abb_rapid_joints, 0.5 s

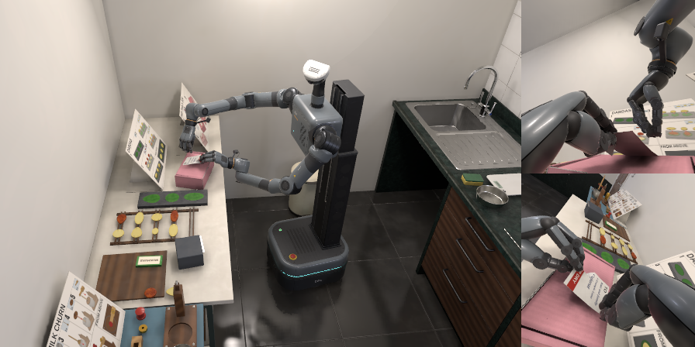R joints 47 55 -35 85 85 -66 -26, 663 -242 127, 0 0 -100, 60 80 0, 0, tips 16 38 124, 24 49 124, 6 50 124, -13 51 121. L joints 31 2 -58 62 -93 -58 146, 610 -157 121, 88 -39 -27, -40 -32 -86, 0, tips 17 -41 123, 24 -50 125, 6 -51 124, -13 -46 120. Torso joints 590. Base. Camera 883 1717 1475, -24 -75 -61, -96 29 3
T_ROB_R: MoveAbsJ [46.7,55.4,-35.3,85.4,85.0,-66.4,-26.2], vmax, fine, tool0;
T_ROB_R: g_MoveTo 0.0;
T_ROB_R: Set_thumb [15.8,37.9,123.6];
T_ROB_R: Set_index [23.6,48.8,124.3];
T_ROB_R: Set_middle [5.6,50.1,123.9];
T_ROB_R: Set_ring [-13.0,51.4,121.2];
T_ROB_L: MoveAbsJ [30.9,2.0,-58.3,62.1,-93.1,-58.0,146.4], vmax, fine, tool0;
T_ROB_L: g_MoveTo 0.0;
T_ROB_L: Set_thumb [16.5,-40.5,122.7];
T_ROB_L: Set_index [23.7,-49.9,124.6];
T_ROB_L: Set_middle [5.6,-51.3,124.4];
T_ROB_L: Set_ring [-12.5,-46.2,119.7];
Set_torso [590.2];
Set_base [0.0,0.0,0.0];

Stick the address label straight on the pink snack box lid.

T_ROB_R: MoveAbsJ [50.1,49.5,-38.4,80.8,81.3,-64.9,-24.3], vmax, fine, tool0;
T_ROB_R: Set_thumb [15.8,40.9,121.6];
T_ROB_R: Set_index [23.6,50.9,124.2];
T_ROB_R: Set_middle [5.6,49.8,123.7];
T_ROB_R: Set_ring [-13.4,51.3,121.2];
T_ROB_L: MoveAbsJ [31.0,1.9,-58.3,61.9,-93.1,-58.0,146.4], vmax, fine, tool0;
T_ROB_L: Set_thumb [19.3,-49.7,119.6];
T_ROB_L: Set_index [22.7,-40.7,120.7];
T_ROB_L: Set_middle [5.6,-46.6,122.3];
T_ROB_L: Set_ring [-12.5,-45.4,119.7];
